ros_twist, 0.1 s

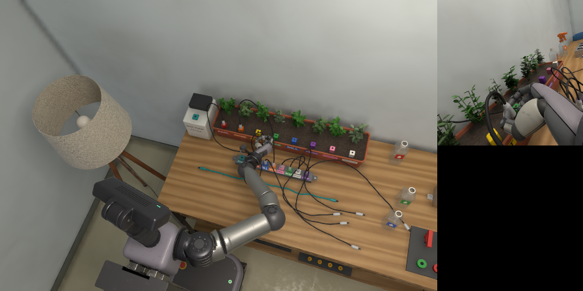R 657 -204 970, 87 39 -31, 41 -91 0, 2, tips 14 29 89, 16 48 91, 5 38 53, -8 36 47. Base. Camera -77 -475 2460, 38 27 -89, 32 -94 -15

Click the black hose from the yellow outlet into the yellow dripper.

twist: {linear: {x: 0.089, y: 0.074, z: -0.035}, angular: {x: 0.14, y: -0.20, z: 0.00}}
gripper: {position: 0.000}
thumb: {thumb_x: 0.000, thumb_y: 0.000, thumb_z: 0.000}
index: {index_x: 0.000, index_y: 0.000, index_z: 0.000}
middle: {middle_x: 0.000, middle_y: 0.000, middle_z: 0.000}
ring: {ring_x: 0.000, ring_y: 0.000, ring_z: 0.000}
cmd_vel: {linear: {x: 0.000, y: 0.000}, angular: {z: 0.00}}
